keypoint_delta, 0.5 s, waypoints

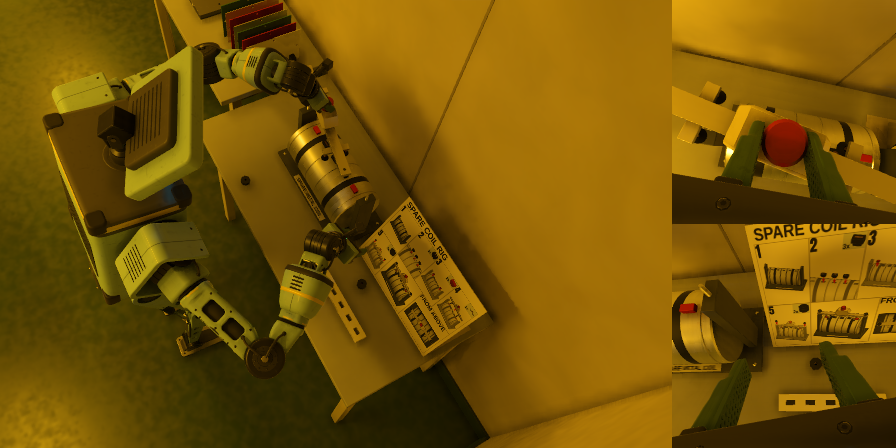R 194 1498 667, 50 77 40, 63 -1 -78, 65. L 106 1406 1081, 47 84 27, 48 1 -88, 37. Base. Camera 1826, 8 90 43, 100 -9 0

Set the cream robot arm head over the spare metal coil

R500500499499500501499500501 L547533432489499533484500507 B500500500
